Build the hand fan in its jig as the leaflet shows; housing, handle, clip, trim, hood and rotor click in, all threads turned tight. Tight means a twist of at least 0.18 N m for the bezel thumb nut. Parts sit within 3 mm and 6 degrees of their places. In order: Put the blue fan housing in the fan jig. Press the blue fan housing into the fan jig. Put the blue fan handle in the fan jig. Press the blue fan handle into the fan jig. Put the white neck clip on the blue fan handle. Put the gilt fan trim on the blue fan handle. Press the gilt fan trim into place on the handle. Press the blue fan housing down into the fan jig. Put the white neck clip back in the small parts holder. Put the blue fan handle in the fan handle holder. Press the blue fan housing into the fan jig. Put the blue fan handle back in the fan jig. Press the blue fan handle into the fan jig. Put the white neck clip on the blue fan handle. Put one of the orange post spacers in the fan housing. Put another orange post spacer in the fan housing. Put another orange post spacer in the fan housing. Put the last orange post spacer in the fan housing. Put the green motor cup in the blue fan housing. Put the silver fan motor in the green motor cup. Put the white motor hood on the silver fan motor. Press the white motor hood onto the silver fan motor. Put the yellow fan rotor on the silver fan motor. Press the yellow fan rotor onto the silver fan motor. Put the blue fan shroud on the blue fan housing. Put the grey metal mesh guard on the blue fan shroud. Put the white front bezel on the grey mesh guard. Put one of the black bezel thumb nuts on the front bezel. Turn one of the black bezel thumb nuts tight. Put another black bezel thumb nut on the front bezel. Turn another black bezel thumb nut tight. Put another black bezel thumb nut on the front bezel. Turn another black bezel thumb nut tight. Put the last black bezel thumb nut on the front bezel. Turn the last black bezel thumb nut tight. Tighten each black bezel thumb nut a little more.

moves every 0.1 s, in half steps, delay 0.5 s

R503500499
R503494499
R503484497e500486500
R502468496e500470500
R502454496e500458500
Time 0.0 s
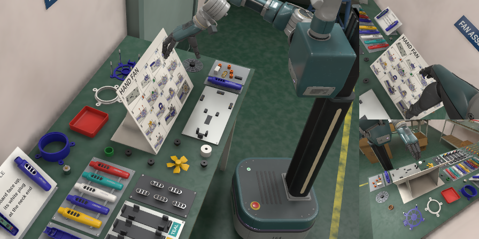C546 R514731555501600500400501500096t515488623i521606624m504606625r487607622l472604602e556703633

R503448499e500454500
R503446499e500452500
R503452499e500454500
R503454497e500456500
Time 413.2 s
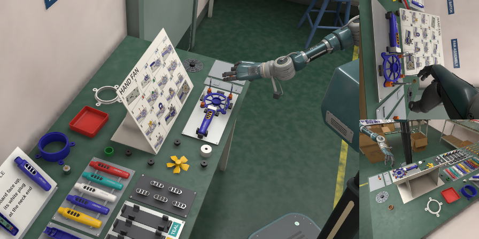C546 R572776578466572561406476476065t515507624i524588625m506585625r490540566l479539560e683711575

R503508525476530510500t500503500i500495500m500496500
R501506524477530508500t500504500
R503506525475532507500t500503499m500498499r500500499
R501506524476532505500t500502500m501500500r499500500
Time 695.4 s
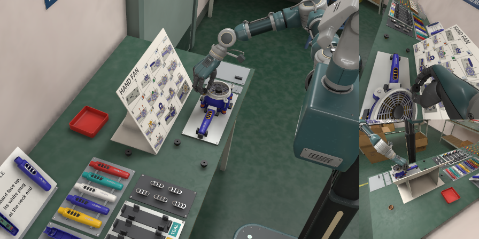C546 R540777562501600501424501435028t515525625i523568625m506568625r490540566l479539559e630695573

R501498498503388499500e412496478
R501500498503392499500
R503498499503398499500e437490480
R503500499503412499500
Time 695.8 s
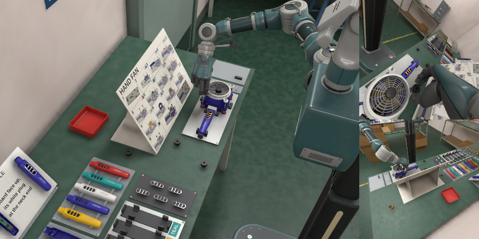C546 R540777561500600500490500401028t515525625i523568625m506568625r490540566l479539559e613699573

R503500499503436499500
R503504499503460499500
R502502501503482499500
R501500498
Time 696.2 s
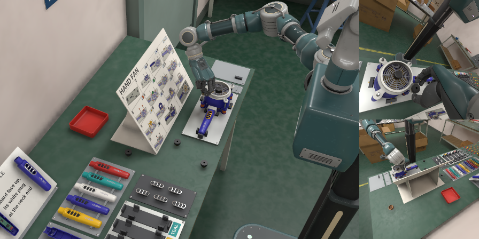C546 R540777561499600499563500422028t515525625i523568625m506568625r490540566l479539559e595700569

R500498496500500500500
hold
Rt500505500i500495500m500496500
Rt500506500
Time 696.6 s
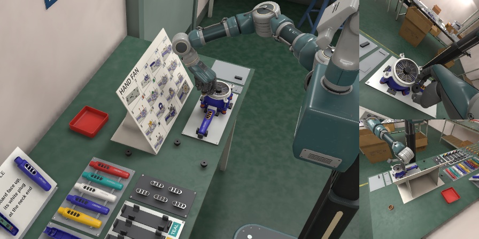C546 R540777561500600500592500461028t515525625i523568625m506568625r490540566l479539559e589698567

Rt500506500i500495500m500495500
Rt500501500i500499500m500495500
Rm500495500
Rt500504499i500497499m500500499
Rt501511497i499494498m500498498r500500498l500500499
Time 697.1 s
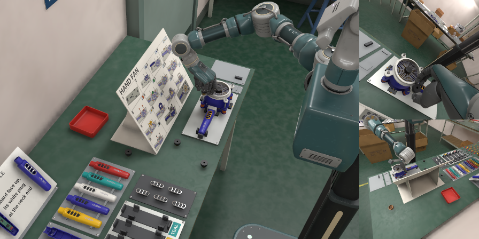C546 R540777561501600500593500463026t515526625i523567625m506567625r490540566l479539559e588698566

Rt501513496i499493498m500497498r500500497l500500497
R501498498500506500500m500496499l501500497
R503498499500520500500r500500497
R503498499502540501500m500495498r500500497l501501498
R503498499502564501500t502512497i499493498r500500497l500500498e520504509
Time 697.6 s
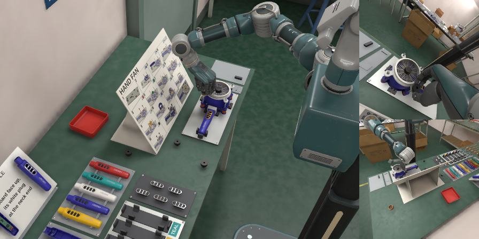C546 R540777561500600500593500463020t515529625i524564626m506563625r490540566l479539559e588698566

R503498499499586502500r500500497l500500498
R503498499499600502500t503513497i499493498r500500497l500500498
R503498499499608502500t503515496i499492498m499494498l500501498e571500521
R503498499500610500500r500501498l500501498
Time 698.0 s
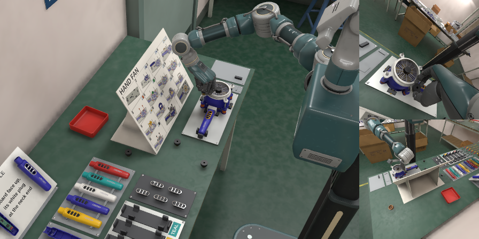C546 R540777561501600500589499455018t514531624i524564625m506563625r490540562l479539556e589699567

R503498499500612500500
R503498497502612501500r499501499l500501499e596488514
R503498497501612503500
R503498497501610503500t504515496r499501499l500501499
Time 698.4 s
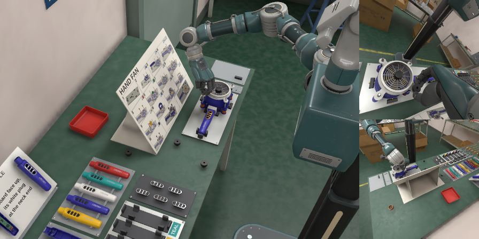C546 R540777561500600500546500411018t514530624i524563625m507562625r491540559l479540553e597700569

R503498497501604503500
R503500497501588503500
R502500496502574501500i498491497r500502499
R502500496500568500500
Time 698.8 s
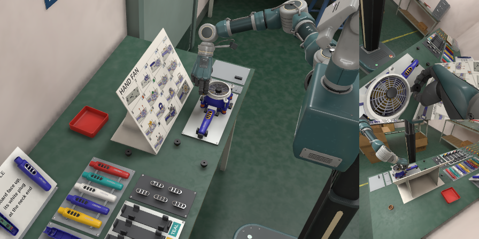C546 R540777561501600501468501405017t514531624i524563626m506562625r490541557l479541552e615698573

R502498496502562501500
R502498494501558503500
R502500494499556502500
R502500494500558500500
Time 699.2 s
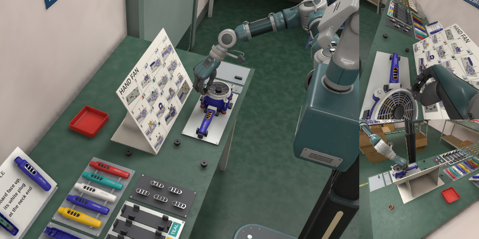C546 R540777562501600500415501447017t515531624i524564626m506562625r490542557l478542551e631695573

R502500494500560500500
R500500494500564500500
R500498496500566500500
R500498496502578501500e465510505
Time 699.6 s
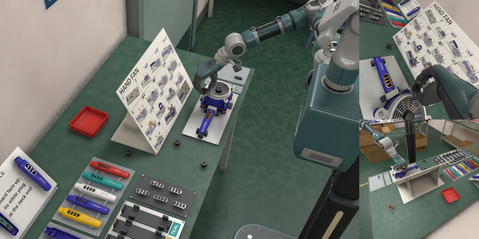C546 R540777561500600501401500488017t515531625i524564625m506562625r490543556l478542551e637694572

R500500496502596501500
R500498496500608500500
R500498496500612500500e409528501
R499498497500612500500
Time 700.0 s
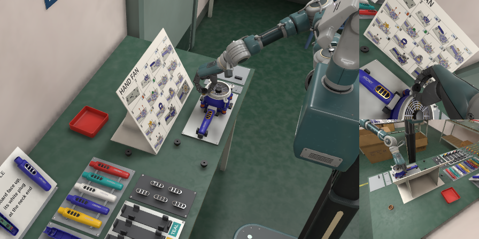C546 R541777561500600500405501530017t515531625i524564625m506562625r490543556l478542551e637694572

R499498497503612499500
R499498497501608498500e409530484
R499498497501600498500
R499498497501580498500
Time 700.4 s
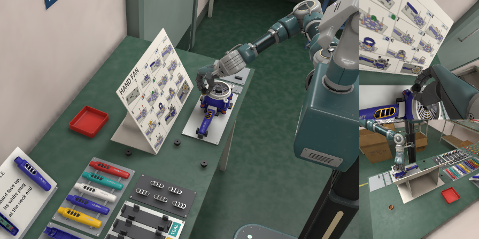C546 R541777561500600499445500583017t515531625i524564625m506562625r490543556l478542551e627698573

R499498497501558498500
R499498497499534497500
hold
hold
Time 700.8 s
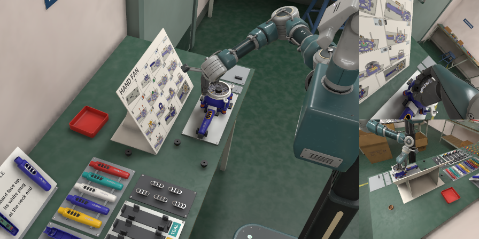C546 R541778561499600500518500598017t514530625i523563625m506562625r490543556l478542551e608704571

R501498498500502500500i499492498
Rt502507498i500496499m500497499
Rt500499500i499500500m500501500
Ri500501500
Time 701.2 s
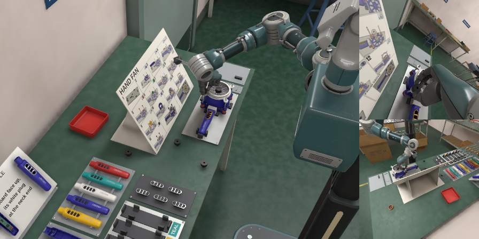C546 R540778561500600500552500586017t514530625i523563625m506562625r490543556l478542551e600708569

Rt500499500i500502500m500502500
Rt501499500i500502500m500502500
Rt501497500i500503500m500503500
Rt501496500i500503500m500504500r500500503l500499501
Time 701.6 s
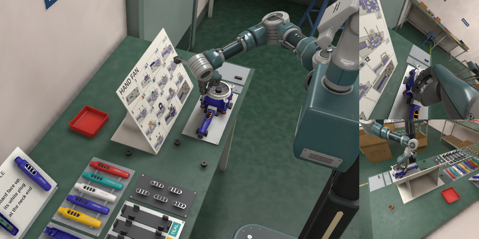C546 R540778561500600501553500585018t514530625i524563625m506562625r490543556l478542551e600708569

Rr500500504l501498505
Rt501499500r500496505l500499504
Rm501501500r500498505l500499503
R502498496500490500500r500500503l500500502
R502494496500476500500r500501503
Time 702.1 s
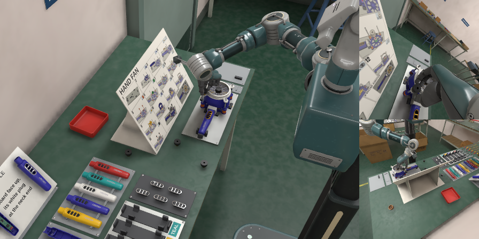C546 R540778561500600500553500585024t514527625i523566626m506565625r490543556l478542551e600708569

R503494499500454500500r500500502l501500502e526480511
R503496499500432500500
R501498498500414500500r500500501l500500502
R502500496500404500500r500499501
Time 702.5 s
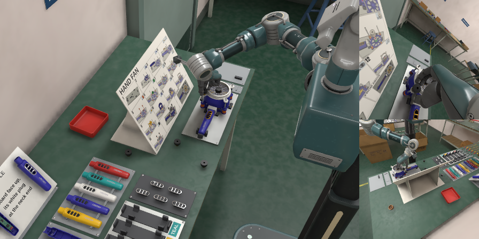C546 R540778561500600500553500585029t515525625i524568626m506568625r490540562l478540555e600708569

R501498498500398500500
R503498499500396500500r500499501e594468509
R503498499500396500500
R501498498500396500500l501499501
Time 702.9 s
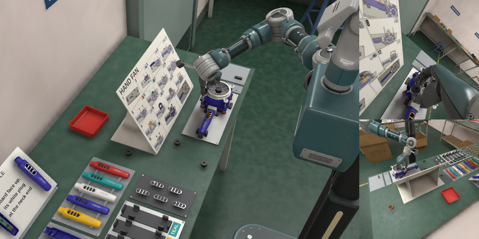C546 R540777561500600500524500597029t515525625i524568626m507569625r490541564l479540557e605705571

R501498498499402502500
R500498500499412502500
R500498500499422502500
R500498500500432500500
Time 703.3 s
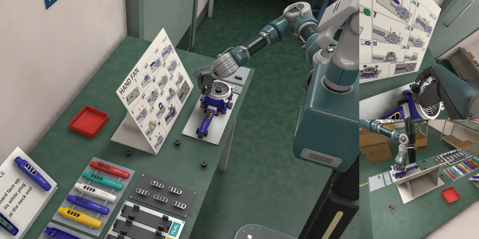C546 R541777561501600500455500589029t515525625i524568626m507569625r490540566l478540559e621700573

R500498500500440500500
R501500498500444500500
R501498498499444502500
R499498497500442500500
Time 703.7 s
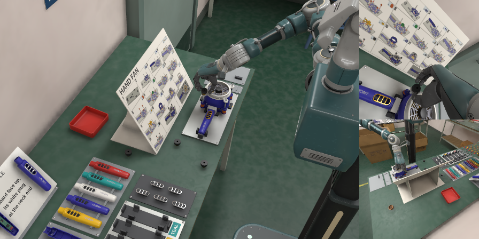C546 R541777561501600501408501540029t515525625i524568626m507569625r490540566l479539560e636695572

R499498497500442500500
R500498496500442500500
R502500496498430499500
R500500496498412499500
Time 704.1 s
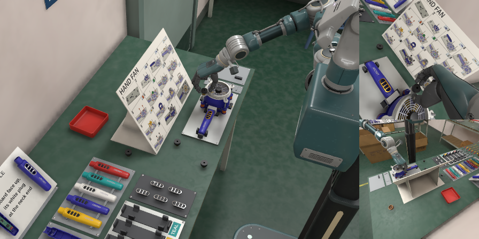C546 R541777561501600501400501496029t515525625i524568626m507569625r490540566l479539560e638694572

R498498495499404502500
R498498495499406502500e428516500
R502498496500422500500
R502500496500444500500
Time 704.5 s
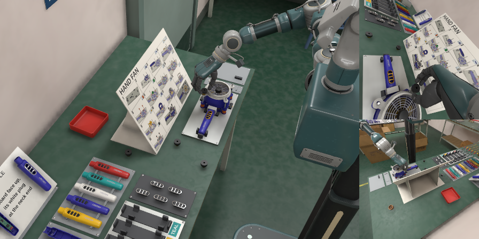C546 R540777562501600501410501457029t515525625i524568626m507569625r490540566l479539560e635694572

R503502497501466498500
hold
hold
hold
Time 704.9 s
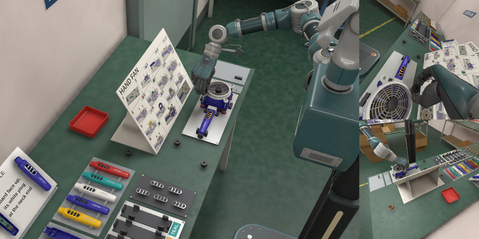C546 R540777561500600500453500412029t515525625i524568626m507569625r490540566l479539560e622698573

Rt500507500i500494500m500495500
hold
Rt500506500i500494500m500495500
Rt500501499i500499499m500495500
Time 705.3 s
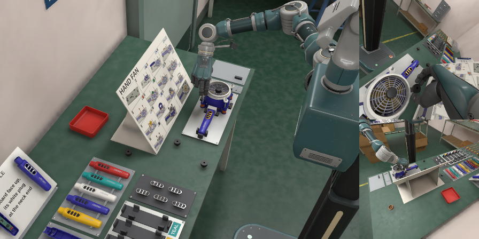C546 R540777561500600500479500402029t515525625i524568626m507569625r490540566l479539560e615700573

Rt500506498i500497499m500498499
R501500498t501512497i499494498m499497498r500501498l500501498
Rt501513497m499497498r500500497l501500497
Rt501511497m500496498r500500497l501500497
R502498496500508500500i499493498r500500497l501500497
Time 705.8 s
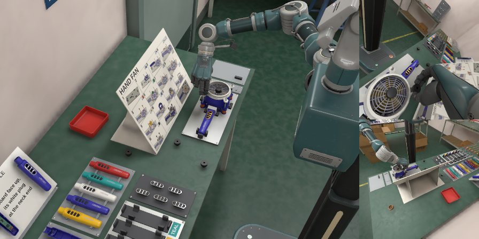C546 R540777561501600500479500402020t515529625i524564626m507564626r490540566l479539560e615700573

R502498496500522500500r500500497
R502498496502542501500t501511497r500500497l500500498
R501498498502566501500t501512497r500500497l500500498
R501498498501582503500t502512497l500500498
R503498499499590502500m499496499r500501497l500501498
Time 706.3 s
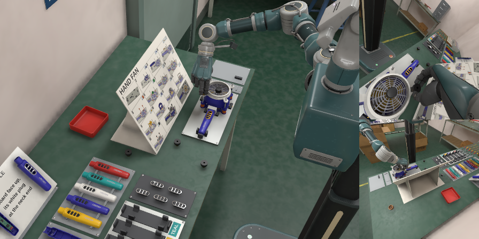C546 R540777561501600500479500402018t515531624i524564625m506564625r490540563l479539557e615700573

R503498499500588500500t502513496l500501498e555480497
R501500498500576500500i498493498m500495498
R501498498501564503500t503514496i498492498m500494498r499501499l500501499
R501498498501558503500i498491498
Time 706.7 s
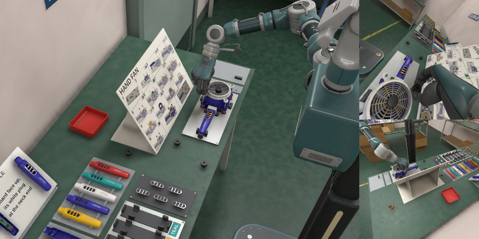C546 R540778561501600501446501416018t514531624i524563625m507563625r490540560l479539554e622699573

R502498496500556500500r500501499l500501499
R502500496500556500500t502514496r500502499
R502500496500556500500
R502498496500556500500
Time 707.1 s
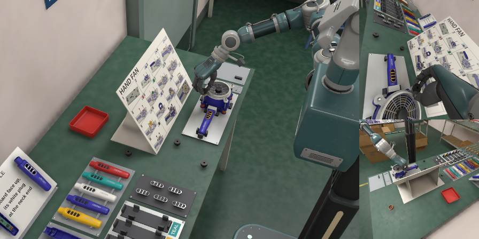C546 R540778561501600500409501459018t514531624i524564625m506563625r490540557l479541552e634695573

R502500496500564500500
R499500497502572501500
R499498497502580501500
R501498498500590500500
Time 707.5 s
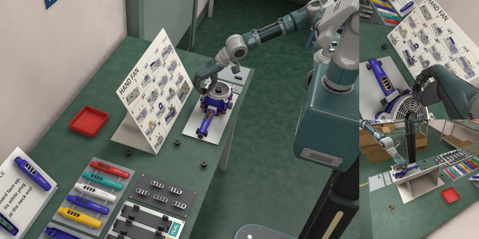C546 R541777561500600500400500498017t515531624i524563626m506563625r490542556l478542551e638694572

R501498498500600500500e431526504
R501500498502604501500
R499498497502606501500e408530496
R501498498500606500500
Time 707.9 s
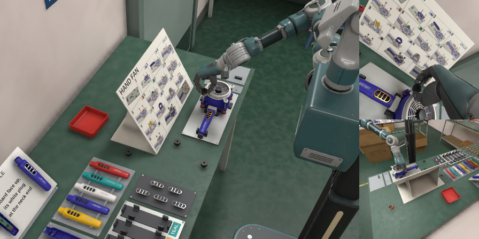C546 R541778561500600500410500543017t515531624i524563626m506563625r490543556l478542551e637696572

R501498498501604498500
R501498498499598497500e423526483
R501498498499586497500
R502498496501566498500
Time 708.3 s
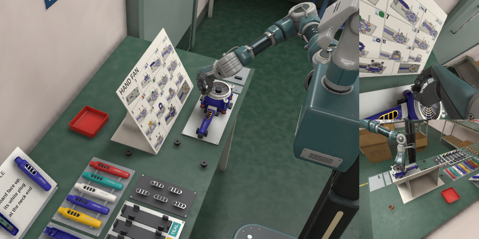C546 R541778561499600500458500591017t515531624i524563626m506563625r490543556l478542551e624701573

R502498496501544498500
R502498496498522499500
hold
hold
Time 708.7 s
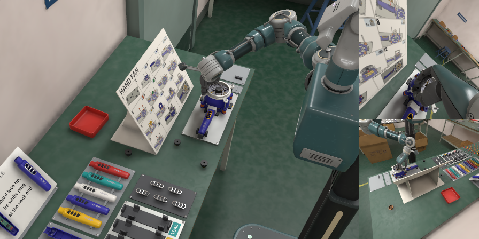C546 R540778561499600500527500596017t514531624i524563626m506563625r490543556l478542551e607707570

Rt502510497i499494498m500497499
Rt500503499i500498499m500499499
Rt500499500i500501500m500501500
Rt500499500i500501500m500501500
